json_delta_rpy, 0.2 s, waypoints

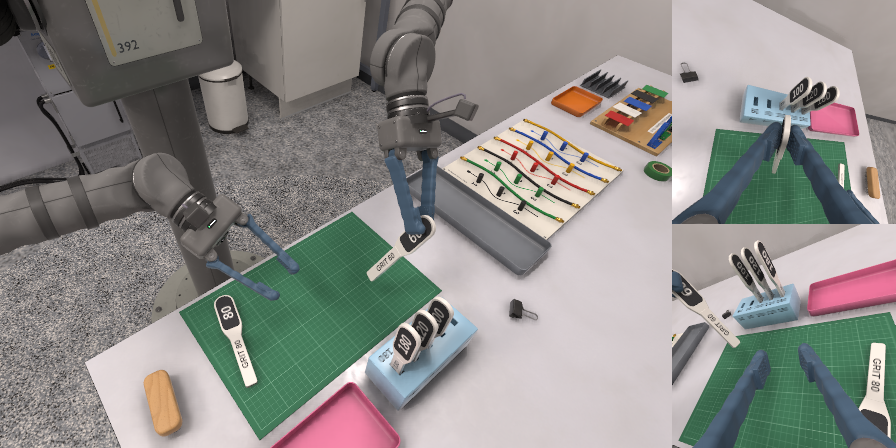R 553 -48 104, 81 36 -47, 26 -93 -27, 38. L 662 144 203, 63 -34 -70, -12 -93 34, 7. Camera 873 -235 650, -49 46 -74, 65 76 5

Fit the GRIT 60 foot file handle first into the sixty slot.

{"right": {"position": {"x": 3.9, "y": -32.0, "z": -16.0}, "rotation": {"roll": -5.8, "pitch": 3.6, "yaw": -9.4}}, "left": {"position": {"x": 21.4, "y": 2.0, "z": 18.1}, "rotation": {"roll": 9.5, "pitch": -8.7, "yaw": 4.3}, "grip": 0.00}}
